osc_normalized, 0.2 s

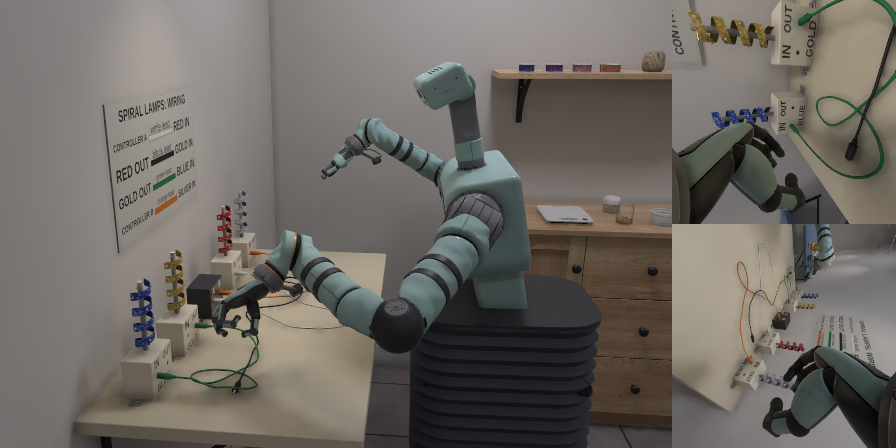R 462 -419 244, 66 -21 -72, 30 95 0, 15, tips 14 20 91, 14 59 92, 5 36 62. L 533 406 110, 1 67 -74, -100 3 0, 15, tips 14 -20 91, 14 -59 92, 6 -37 62. Base. Camera 217 1476 659, 11 -95 -28, -99 -11 0

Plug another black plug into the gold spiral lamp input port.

[-0.001, -0.008, -0.003, 0.000, 0.000, 0.000, 0.63, 0.000, 0.000, 0.000, 0.000, 0.000, 0.000, 0.000, 0.000, 0.000, -0.001, -0.009, 0.003, 0.000, 0.000, 0.000, 0.62, 0.000, 0.000, 0.000, 0.000, 0.000, 0.000, 0.000, 0.000, 0.000, 0.000, 0.000, 0.000]
